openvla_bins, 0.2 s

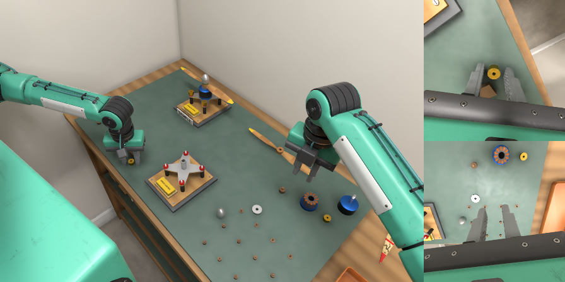R 215 74 682, -1 68 74, 78 47 -41, 25. L -260 64 940, -2 67 74, -100 2 -4, 33. Base. Camera 769, 1 -67 -74

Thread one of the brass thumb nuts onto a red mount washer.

128 128 128 128 128 128 57 128 128 128 128 128 128 0 128 128 128
